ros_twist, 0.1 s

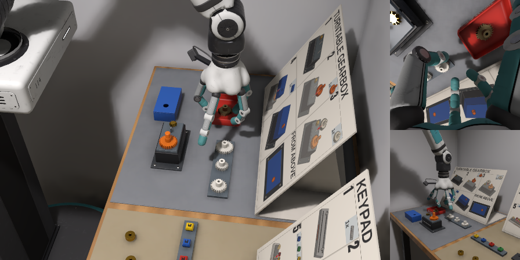R 539 65 75, 0 1 -100, 100 -3 0, 45, tips 0 -31 147, 110 -36 132, 18 25 146, -18 25 146, -112 -36 130. Camera 589 -782 835, -10 71 -69, 99 12 -2

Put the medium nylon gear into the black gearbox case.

twist: {linear: {x: 0.006, y: -0.220, z: -0.001}, angular: {x: 0.00, y: 0.00, z: 0.00}}
gripper: {position: 0.046}
thumb: {thumb_x: 0.000, thumb_y: 0.000, thumb_z: 0.000}
index: {index_x: 0.000, index_y: 0.000, index_z: 0.000}
middle: {middle_x: 0.000, middle_y: 0.000, middle_z: 0.000}
ring: {ring_x: 0.000, ring_y: 0.000, ring_z: 0.000}
little: {little_x: 0.000, little_y: 0.000, little_z: 0.000}
